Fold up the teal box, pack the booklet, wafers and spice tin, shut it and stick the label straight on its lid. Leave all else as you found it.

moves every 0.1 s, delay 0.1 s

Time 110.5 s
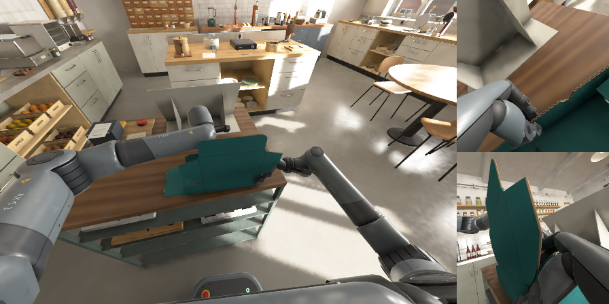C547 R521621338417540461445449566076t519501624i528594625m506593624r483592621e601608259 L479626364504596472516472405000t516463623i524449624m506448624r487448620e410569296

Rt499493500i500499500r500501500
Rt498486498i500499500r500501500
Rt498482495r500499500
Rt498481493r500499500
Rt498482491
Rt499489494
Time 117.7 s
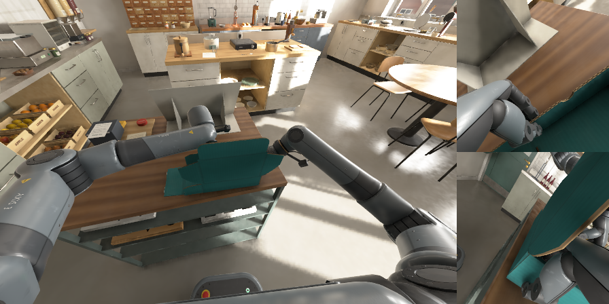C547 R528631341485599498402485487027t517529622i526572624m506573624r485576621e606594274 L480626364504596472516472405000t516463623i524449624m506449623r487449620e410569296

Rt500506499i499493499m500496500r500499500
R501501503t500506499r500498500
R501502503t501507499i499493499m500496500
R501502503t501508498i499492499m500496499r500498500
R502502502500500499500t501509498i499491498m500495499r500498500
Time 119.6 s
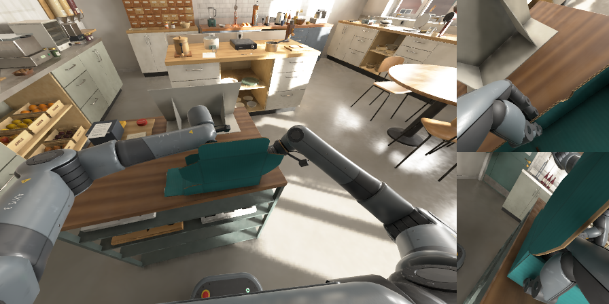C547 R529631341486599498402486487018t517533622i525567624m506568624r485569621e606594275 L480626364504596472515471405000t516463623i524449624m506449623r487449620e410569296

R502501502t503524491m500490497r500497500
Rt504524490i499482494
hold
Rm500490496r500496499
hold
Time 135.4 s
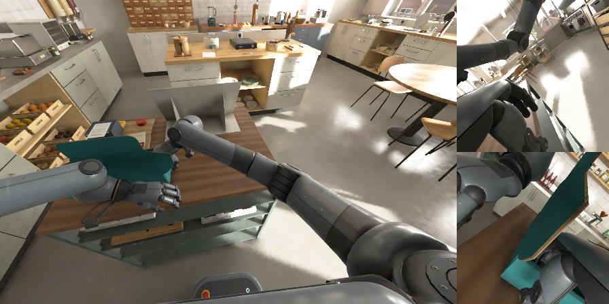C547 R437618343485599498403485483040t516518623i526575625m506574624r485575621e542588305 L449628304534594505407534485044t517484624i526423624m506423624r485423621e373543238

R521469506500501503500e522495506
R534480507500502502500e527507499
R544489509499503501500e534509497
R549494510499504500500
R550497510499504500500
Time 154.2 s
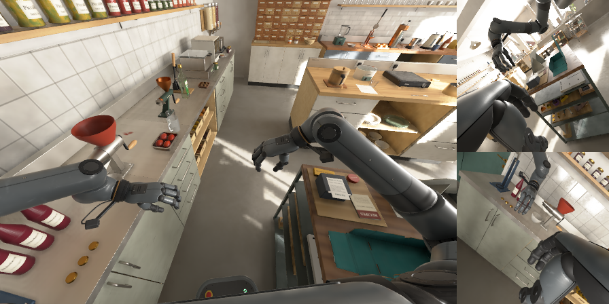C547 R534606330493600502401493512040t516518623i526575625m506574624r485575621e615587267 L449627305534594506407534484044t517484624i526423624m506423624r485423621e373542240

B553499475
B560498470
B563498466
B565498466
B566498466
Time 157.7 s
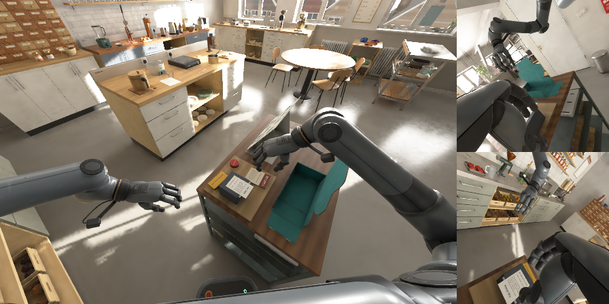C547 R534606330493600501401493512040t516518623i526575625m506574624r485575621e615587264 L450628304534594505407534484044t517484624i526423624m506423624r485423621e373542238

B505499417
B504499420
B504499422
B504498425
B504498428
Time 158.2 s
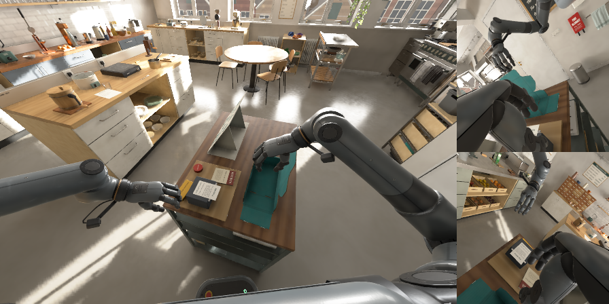C547 R534606330493600501401493512040t516518623i526575625m506574624r485575621e615587264 L450628304534594505407534484044t517484624i526423624m506423624r485423621e373542238

B504498433
B504498438
L499500499 B503498444
B502498449
R499499499 B502498454
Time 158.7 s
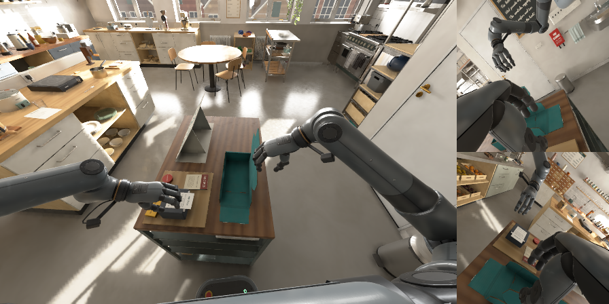C547 R534606330493600501401493512040t516518623i526575625m506574624r485575621e615587263 L449628304534594505407534484044t517484624i526423624m506423624r485423621e372542238

B502498459
R499500500 B502498466
B501498473
L499500500 B500498479
B500498486
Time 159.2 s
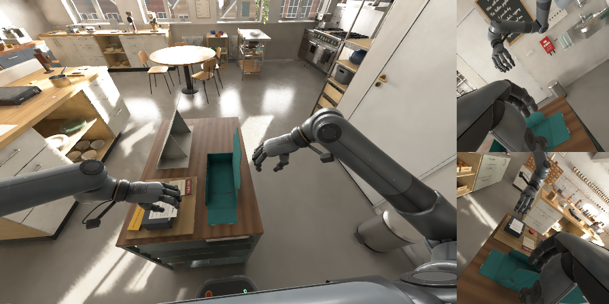C547 R534606330493600501401493512040t516518623i526575625m506574624r485575621e615587264 L449628304534594505407534484044t517484624i526423624m506423624r485423621e372542237

R499499499 B500498492
hold
R499500500 L499500500
hold
hold
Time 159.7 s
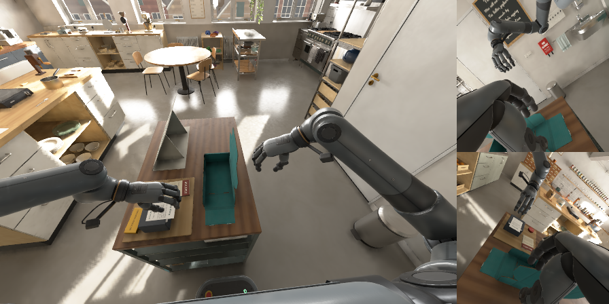C547 R533606330493600501401493512040t516518623i526575625m506574624r485575621e615587264 L449628304534594505407534484044t517484624i526423624m506423624r485423621e373542238

hold
Rt500509500i501511500m500511500r499511500 B500500500
Rt500516500m500513502r499513501
Rt503527494i501514500m500514502r499513500
Rt505531488i501514499m500514501r499513499
Rt506529485i501514498m500514499r499513499
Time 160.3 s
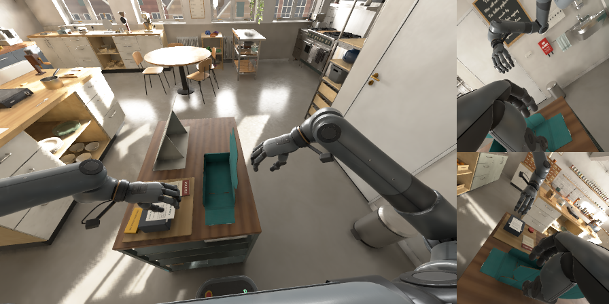C547 R533606330493600501401493512030t519545618i528591625m506591626r483591621e615587264 L449628304534594505407534484044t517484624i526423624m506423624r485423621e373542238

Rt506526481i501514497m500514499r499513498
Rt506522480i501513496m500514498r499513497
Rt505518483i501513496m500514497r499513496
Rt504513486i501513495m500514496r499513495
Ri501513494m500514495r499513495
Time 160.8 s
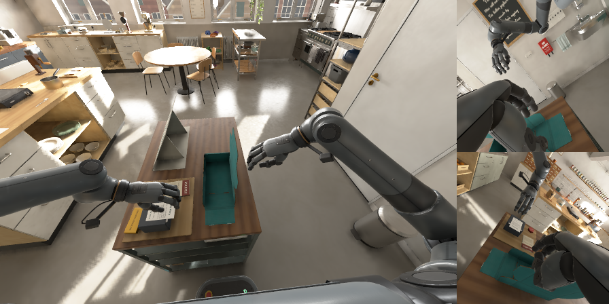C547 R533606330493600501401493512019t527578592i530613619m506614623r481613616e615587264 L449628304534594505407534484044t517484624i526423624m506423624r485423621e373542238

Rt501504496i501512494m500514495r499513494
Ri501512493m500513494r499512493
R501500501i501511492m500513493r499512492 L500499501
R508503505t500500501i501509493m500512493r499510493 L503497508500500501500
R516506511500500499500t500500502i501508493m500509495 L506495518500501503500
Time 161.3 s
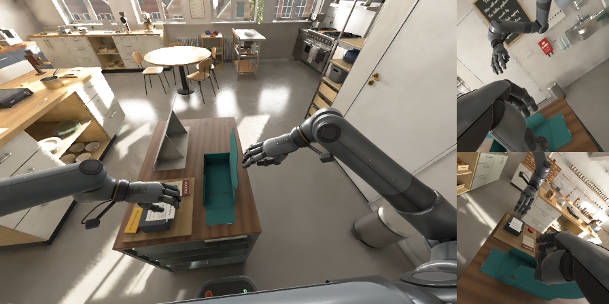C547 R534606330493600501401493511033t528582588i532630609m506634614r480631607e615587264 L449627305534594505407534484044t517484624i526423624m506423624r485423621e373543239

R526509519499501498500t500500502i501508492m500506496r500505497 L510492529499502505500
R533512525499501497500t500500502i501507493m500505497 L512489538499502506500
R536514528500500497500t500500502i501506493m500504497r500503498 L513488542500501507500
R536513528500500497500m500504498r500504497 L513487542500501507500
R536512526500501497500m500503498 L513487541500502506500e512507538
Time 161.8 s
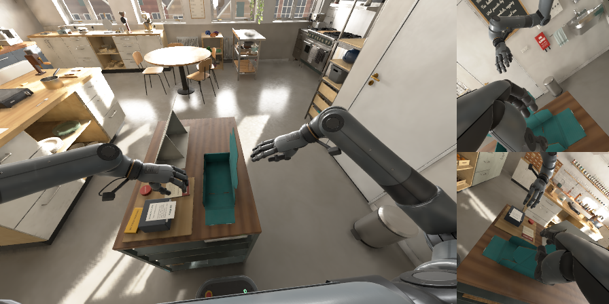C547 R549612342497600501401497512044t528582591i533641598m506644608r479638602e615586266 L454622322524597503404524486044t517484624i526423624m506423624r485423621e375549253

R536512526500501497500m500503498r500503497 L513487541500502506500
R537513526500501497500m500503498r500503497 L513487541500501507500
R536513527500501497500m500503498 L513487541500501507500
R536513527500501497500m500503498 L513488541500502507500
R536512527500501497500m500503498r500501499 L513488541500502507500
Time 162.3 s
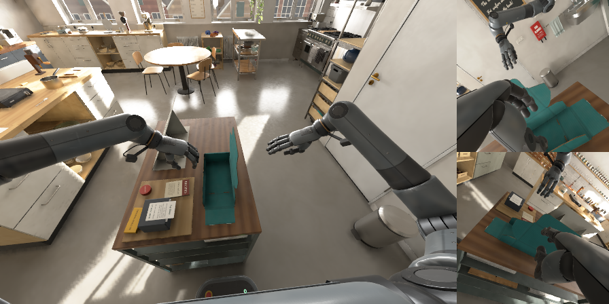C547 R569618356501600500401501514047t528582592i533642596m506649605r478643598e613584272 L461615344512599501401512489044t517484624i526423624m506423624r485423621e384552274

R536513526499500497500m500503497 L513488541500501506500e528499535
R534512525500500497500 L512488539500501506500
R528510521500501497500 L510490532500501505500
R520507515t500500501 L507493523500501504500
R510503507500500498500 L503496511
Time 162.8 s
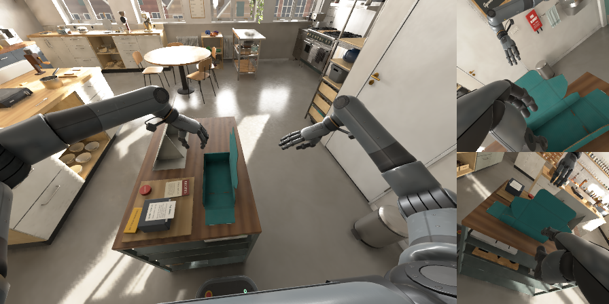C547 R586624369506600498401506515049t528582592i533642596m506653601r478644597e607581282 L467609364501600500400501492044t517484624i526423624m506423624r485423621e399551289

R503500501 L500498502
Rt500500501
hold
R500500500e501497499 Le501498500
R501503501e500500498 L501503501
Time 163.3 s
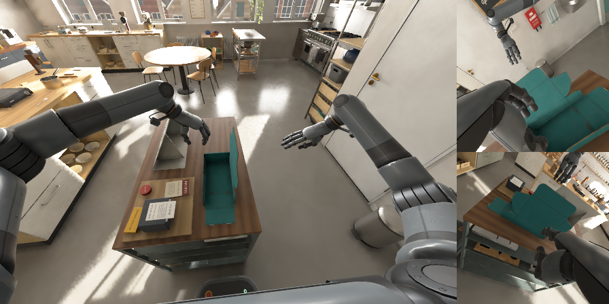C547 R588625370507600499401507515049t528582594i533642596m506653601r478644597e608581283 L467608366500600500400500492044t517484624i526423624m506423624r485423621e400551290

R500508501e500507499 L501508501e501507501
R500515499e500515499 L500515499e500514500
R499519499e500519499 L499519499e500519500
R499523500e500521499 L499523500e500522500
R500527500e499524500 L500528500e501525501
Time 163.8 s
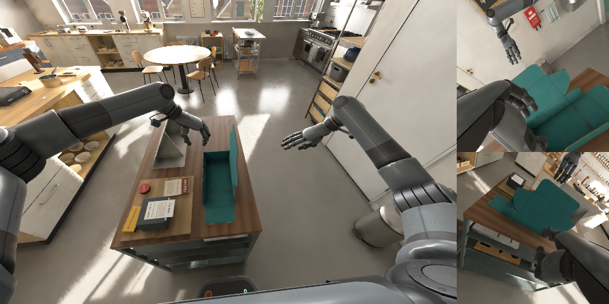C547 R588626370507600499401507515049t528582594i533642596m506653601r478644597e607583283 L467610366500600500400500492044t517484624i526423624m506423624r485423621e400553290

R501525500e499524500 L500526500e501524500
R500522500e500522499 L500521500e500522500
R499520500e501521500 L500519500e500521500
R499522500e500522500 L500522499e500523500
R500522500e500523500 L500523499e500523500
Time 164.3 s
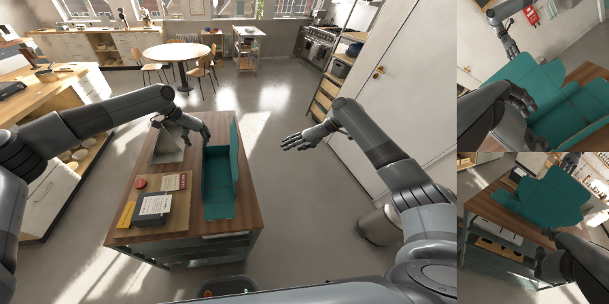C547 R588627370507600499401507515049t528582594i533642596m506653601r478644597e607583283 L467611366500600500400500492044t517484624i526423624m506423624r485423621e400553290

R500522500e500523499 L500522500e500523500
R500523500e500523499 L500523500e500523500
R500522500e500523499 L500522500e500522500
R500522499e500523499 L500523499e500522500
R500522499e500522499 L500522500e500522500
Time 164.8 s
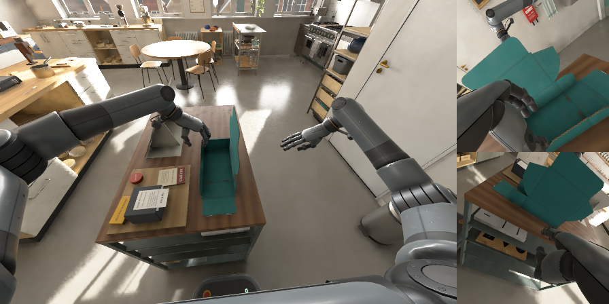C547 R588627370507600499401507515049t528582594i533642596m506653601r478644597e607583283 L467611366500600500400500492044t517484624i526423624m506423624r485423621e400553290

R500520500e500520500 L500520500e500521500
R500519500e500520500 L500519500e500520500
R500519500e500520499 L500519500e500520500
R500519500e501520499 L500519499e500520500
R500516500e501520500 L500515499e500519500
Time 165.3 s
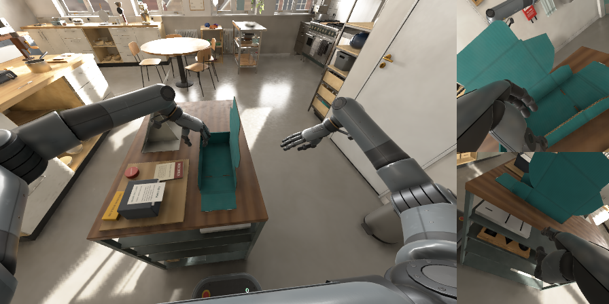C547 R588627370507600499401507515049t528582594i533642596m506653601r478644597e607582283 L467611366500600500400500492044t517484624i526423624m506423624r485423621e400552290

R500510500e501514500 L499510500e500513500
hold
hold
hold
hold
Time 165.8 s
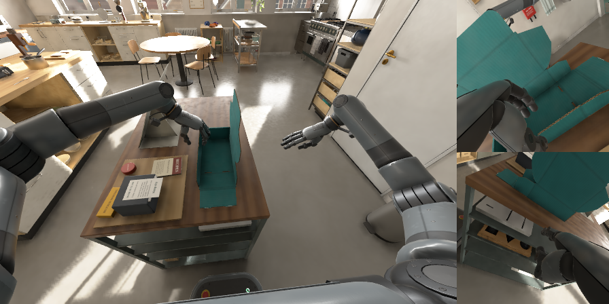C547 R588625370507600499401507515049t528582594i533642596m506653601r478644597e607581283 L467609366500600500400500492044t517484624i526423624m506423624r485423621e400551290

hold
L501506499t500497500i500502500m500502500r500503500
L500511498t500494500i499508500m500505500r500505500
L500518498i499510500r500505500
L499522498t500495500i500504500m500505500r500505500
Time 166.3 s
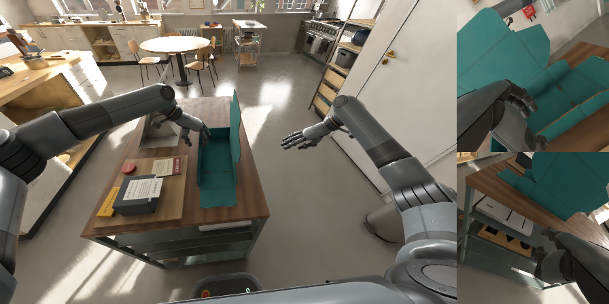C547 R588625370507600499401507515049t528582594i533642596m506653601r478644597e607581283 L467612365500600500400500492036t517480624i526428625m506426624r485426621e400553290

L499525498t500496500i500503500m500505500r500505500
L499524498t500496500i500502500m500505500
L500520499500500501500t500496499i500503500m500501500
L500514499t500488497i499507498m500502499r500501500
L500507499t500498500i500501500m500501500
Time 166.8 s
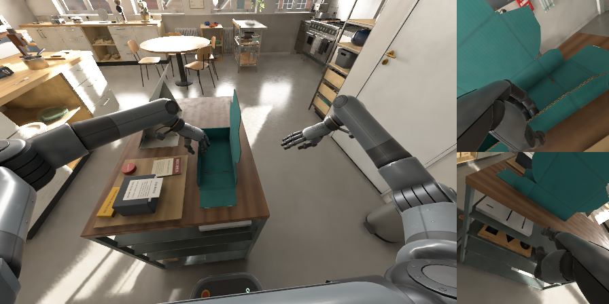C547 R588625370507600499401507515049t528582594i533642596m506653601r478644597e607581283 L467624365500600500400500492024t517474623i525433624m506432624r486432621e400558290

Lt500495499i500503500m500502500
Lt500505501i500497501m500500501
hold
Lt500501501i500502500m500502500r500503500
Lt500497501i500504500m500505500r500505500
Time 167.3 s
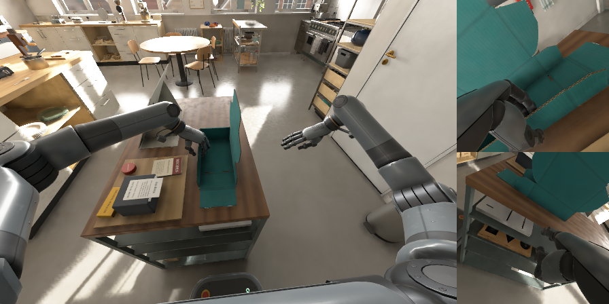C547 R588625370507600499401507515049t528582594i533642596m506653601r478644597e607581283 L467625364499600500400499492022t517472623i525435625m506434625r486433621e400559290

Li500504500m500505500r500505500
Lt500495500i500504500m500505500r500505500
Lt499495500i500504500m500505500r500505500
Lt499495500i500505500m500505500r500506500
Lt500495500i500505500m500505500r501506500
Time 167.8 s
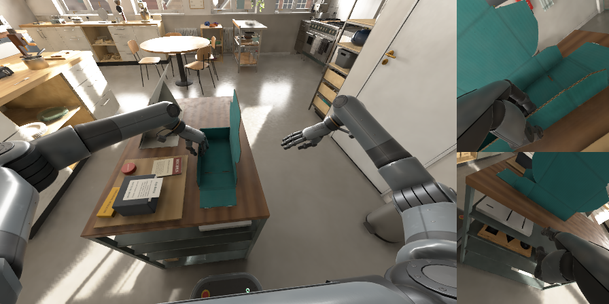C547 R588625370507600499401507515049t528582594i533642596m506653601r478644597e607581283 L467625364499600500400499492007t517465624i525442625m506442625r486441621e400559290

Lt500495500i500505500m500506500r501506500
Lt500495500i500505500m500506500r500505500
Lt500498499i500501499m500501499r500503499
Lt502488496i500505498m500502498r500503499
Lt503477490i499510495m500505496r500504498
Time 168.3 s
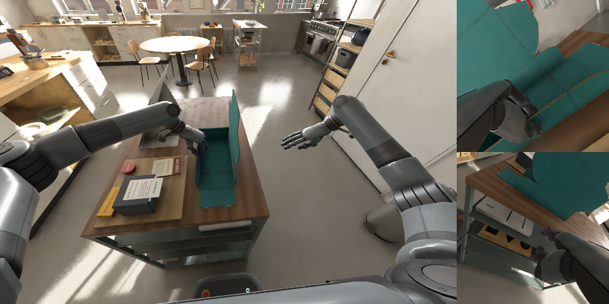C547 R588625370507600499401507515049t528582594i533642596m506653601r478644597e607581283 L467625364499600500400499492000t517462624i524446624m506446625r487447621e400559290

Lt504471487i499514494m500508496
Lt504473487r500505498
Li499515493
hold
hold
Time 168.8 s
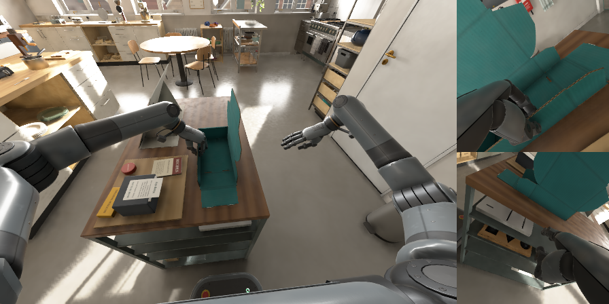C547 R588625370507600499401507515049t528582594i533642596m506653601r478644597e607581283 L467625364500600500400500492000t517460623i524446624m506446624r487447621e400559290

hold
L500498500
L500495499
L502493497500497500500
L504493493500494500500e492491494
L506495488500489500500e488489491
L507497484500485500500e485487488
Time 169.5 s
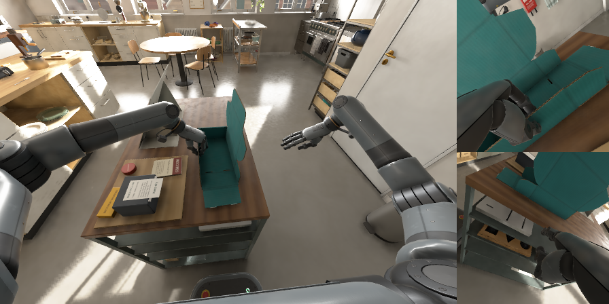C547 R588626370507600499401507515049t528582594i533642596m506653601r478644597e607581283 L469623362499600500401499483000t517460623i524446624m506446624r487447621e397556288

L509499481500484500500
L510499481500483500500
L510500481500483500500
L511500481500483499500
L511500482500483499500
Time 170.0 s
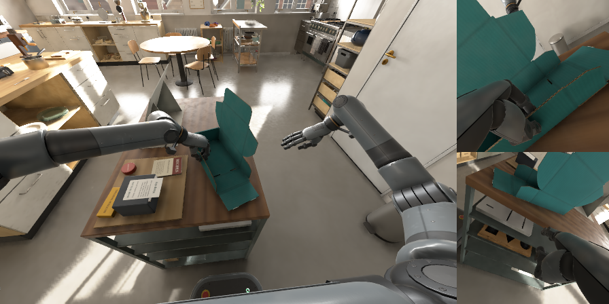C547 R588625370507600499401507515049t528582594i533642596m506653601r478644597e607581283 L474622352499600500411499454000t517460623i524446624m506446624r487447621e391549281

L512500483500482500500
L513500484500482500500
L513500484500483500500
L513501485500483500500e500508500
L513500486500483500500e502511502
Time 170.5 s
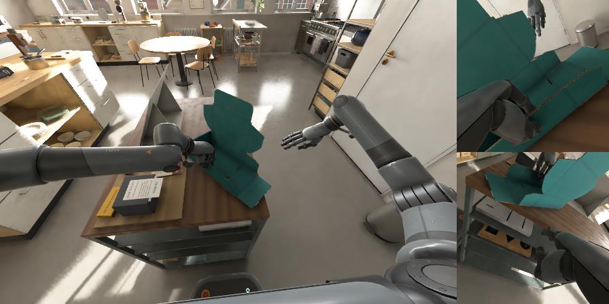C547 R588626370507600499401507515049t528582594i533642596m506653601r478644597e607581283 L481622343500600500430500429000t517460623i524446624m506446624r487447621e389552279

L513500487500482500500e504514504
L513500488500482500500
L513500489500483500500
L514500489500483500500
L514500489500483500500
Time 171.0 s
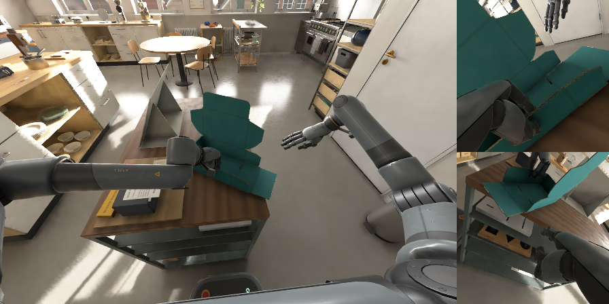C547 R588625370507600499401507515049t528582594i533642596m506653601r478644597e607581283 L488622336500600500459500409000t517460623i524446624m506446624r487447621e392559282

L514500489500483500500
L513500491500482500500
L513500492500482501500
L513500493500483501500e522508516
L513500493500484500500e523506515
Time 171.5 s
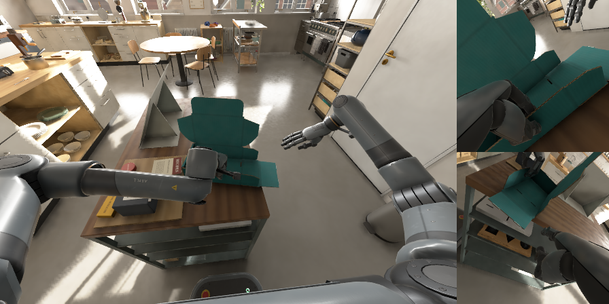C547 R588625370507600499401507515049t528582594i533642596m506653601r478644597e607581283 L495622332500600500487500401000t517460623i524446624m506446624r487447621e401565289

L512501493500484500500
L510502494500486501500
L507504496500490501500
L504506498500495500500
L502507499500498500500
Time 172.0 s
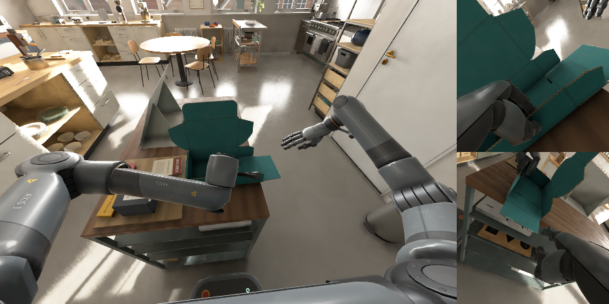C547 R588626370507600499401507515049t528582594i533642596m506653601r478644597e607581283 L499624329500600500509500400000t517460623i524446624m506446624r487447621e410570294

L500505500
hold
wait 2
Lt502487495i499508497m500504498r500503499
Lt500501500i500501500m500501500r500501500
Li500499500m500499500r500499500
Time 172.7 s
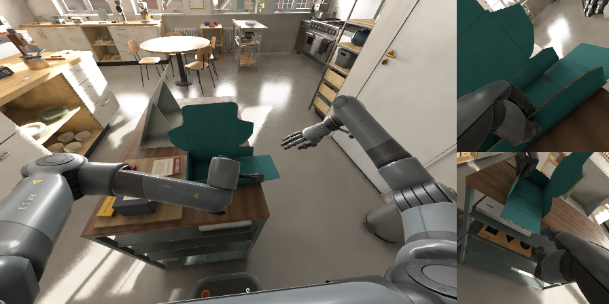C547 R588626370507600499401507515049t528582594i533642596m506653601r478644597e607581283 L499625329500600500509500400000t517461623i524446624m506446624r487447621e410571294

Lt500501500i500498500m500498500r500498500
Lt500501500i500497500m500497500r500497500
Lt500502500i500497500m500497500r500496500
Lt500508500i501492500m500491500r499492499
Lt500513500i501487500m500487500r499487500
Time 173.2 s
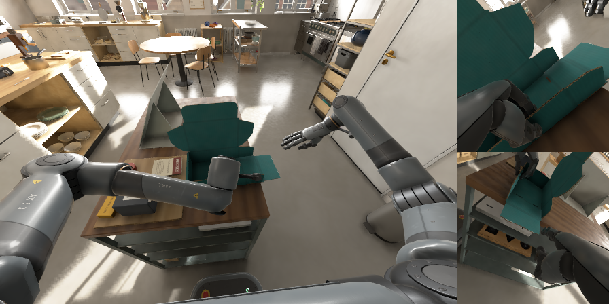C547 R588626370507600499401507515049t528582594i533642596m506653601r478644597e607581283 L499625329500600500509500400008t517465623i525441624m506441624r486442621e410571294

Lt500517500i502483500m500486500r499484500
Lt500514500i501487500m500487500
Lr499490500
hold
Lt500501500
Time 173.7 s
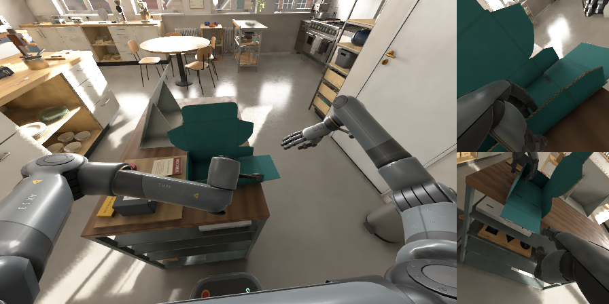C547 R588626370507600499401507515049t528582594i533642596m506653601r478644597e607581283 L499625329500600500509500400043t517483624i526424624m506424624r485424621e410571294

Lr500499500
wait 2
L500494500
L500486500
L499477500
L498472501500501500500
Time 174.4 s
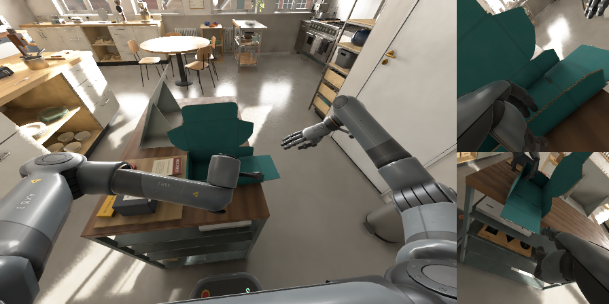C547 R588626370507600499401507515049t528582594i533642596m506653601r478644597e607581283 L499621329500600500509500400044t517483624i526423624m506423624r485423621e410569294

L494475504500505500500
L490483508499509500500
L485491512499513500500e476485488
L481496514499516500500
L480499514499517500500
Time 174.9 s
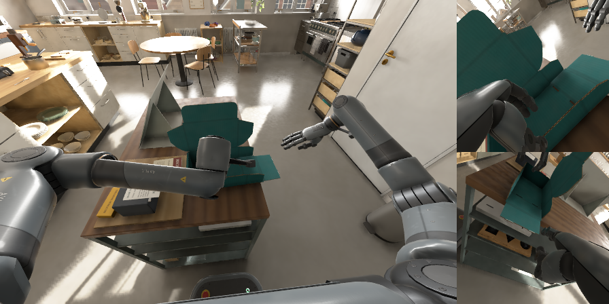C547 R588626370507600499401507515049t528582594i533642596m506653601r478644597e607581283 L494612333500600499494499400044t517483624i526423624m506423624r485423621e401562290

L481499514498517500500
L481499514499516500500
L481500514499516500500
L483503512499516499500
R498500500 L487506510500517499500
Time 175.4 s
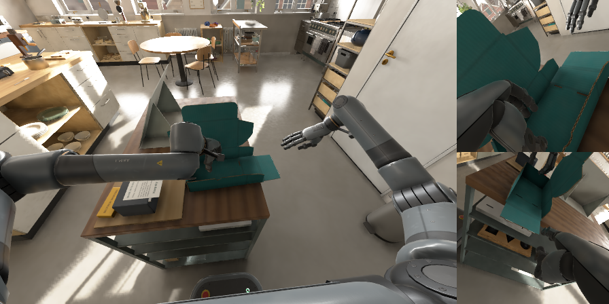C547 R588626370507600499401507515049t528582594i533642596m506653601r478644597e607581283 L483612341499600497461496408044t517483624i526423624m506423624r485423621e391557282

R492502503500499500500 L491513507501517499500
R483506507 L494518504501517499500
R469510512501497500500 L495521502501517499500
R457513516501496500500 L496521502501517499500e498499498
R451514518500495500500 L496521502501516499500e500499500
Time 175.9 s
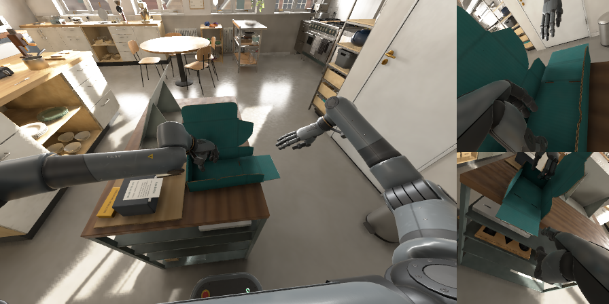C547 R578629374507600500401507511049t528582594i533642596m506653601r478644597e601584288 L480620344499600499436498423044t517483624i526423624m506423624r485423621e388558278

R453513518500496500500 L496519503501515499500
R462510514501497500500 L497519501500512499500
R474508509501497500500 L498519500500509500500
R487504505 L500517500
L500516500
